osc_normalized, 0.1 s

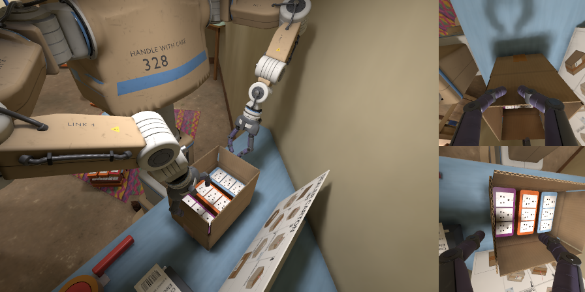R 347 -187 223, 2 29 -96, 7 95 30, 95, tips 0 -56 146, 0 55 146. L 329 64 205, -4 -36 -93, 100 -9 -1, 19, tips 0 18 146, 0 -17 146. Base. Camera 561 -409 741, -39 60 -70, 80 60 7

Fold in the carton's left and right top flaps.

[0.003, 0.043, -0.002, 0.000, 0.000, 0.000, -0.51, 0.000, 0.000, 0.000, 0.000, 0.000, 0.000, -0.009, -0.042, 0.000, -0.008, 0.000, -0.006, 0.69, 0.000, 0.000, 0.000, 0.000, 0.000, 0.000, 0.000, 0.000, 0.000]
